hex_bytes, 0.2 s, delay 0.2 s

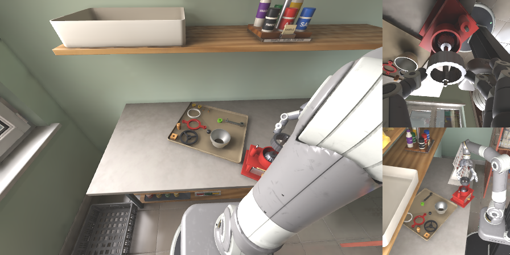R 373 424 329, -40 91 -10, 20 -2 -98, 75, tips 0 -51 176, 30 95 177, 0 48 178, -30 95 176. Base. Camera 1503, 0 73 68, 100 0 0

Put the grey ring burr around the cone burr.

8667FE8E68008008009A1800800800800800800800800800800800800800800800
